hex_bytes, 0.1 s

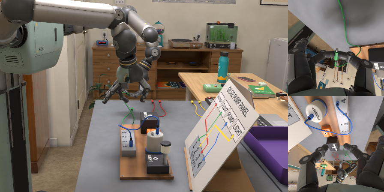R -27 350 1179, 14 93 35, -99 10 11, 41, tips 0 -30 145, 23 103 129, 0 28 146, -23 101 131. L -65 440 1536, -49 83 -27, 76 26 -59, 5, tips 0 13 128, 23 -78 145, 0 -9 130, -23 -78 145. Base. Camera 551, 1 28 96, 100 -3 0

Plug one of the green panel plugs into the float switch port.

7728957C38107EB787AD480080080080080080080080080080080080070D84E82384D77889EFFF800800800800800800800800800800800800800800800
